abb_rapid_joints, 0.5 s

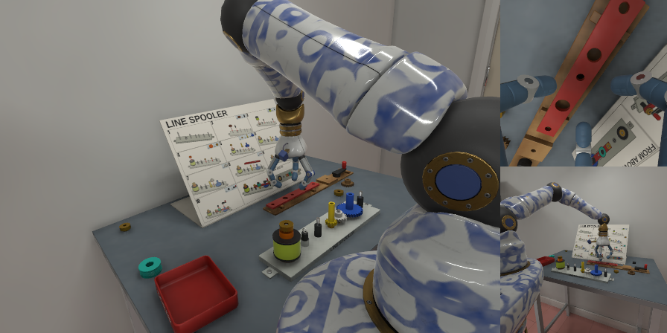R joints 22 58 -51 89 51 59 -64, 367 -423 850, 0 0 -100, 91 -41 0, 59, tips 0 -38 139, 32 19 139, -33 19 139. Torso joints 529. Base. Camera 131 288 1185, 43 -83 -35, -90 -43 -8
MoveAbsJ [21.7,57.9,-51.3,88.9,50.8,58.8,-63.6], vmax, fine, tool0;
g_MoveTo 59.2;
Set_thumb [0.0,-37.5,139.1];
Set_index [32.2,19.0,139.4];
Set_middle [-32.8,18.9,139.3];
Set_torso [529.3];
Set_base [0.0,0.0,0.0];

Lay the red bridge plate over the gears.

MoveAbsJ [22.6,59.3,-49.8,88.7,51.9,57.1,-64.3], vmax, fine, tool0;
g_MoveTo 54.8;
Set_thumb [0.0,-35.0,137.1];
Set_index [31.2,18.5,137.9];
Set_middle [-30.3,17.9,137.8];
